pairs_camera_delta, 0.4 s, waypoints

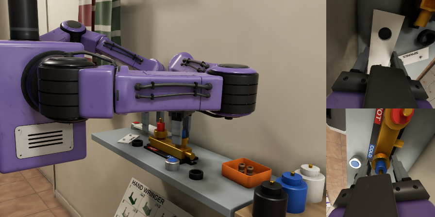R 54 88 945, -4 98 21, 43 -17 89, 55. L -39 70 1169, -3 98 20, -79 10 -61, 55. Base. Camera 347, 3 -98 -21

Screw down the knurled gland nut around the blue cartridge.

R: position x=-1 y=+0 z=+0 rotation rx=+1.6 ry=-55.6 rz=-12.1 | L: position x=+0 y=+0 z=+0 rotation rx=+0.1 ry=+0.0 rz=+0.0 grip=-10
